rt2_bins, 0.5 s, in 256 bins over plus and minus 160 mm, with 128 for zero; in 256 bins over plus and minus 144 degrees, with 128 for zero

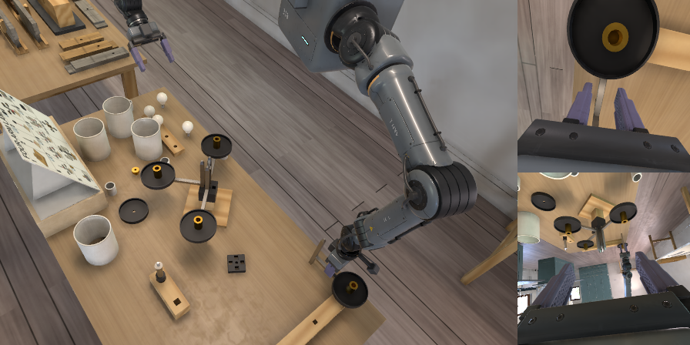R 435 -253 390, -25 74 -62, -95 -31 0, 94. L 45 478 96, 1 -2 -100, 94 35 0, 36. Base. Camera 557 813 1145, -30 -56 -77, -93 34 12

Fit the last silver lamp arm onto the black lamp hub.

0 128 128 128 128 128 128 0 126 126 97 128 128 128 156 128 128 128
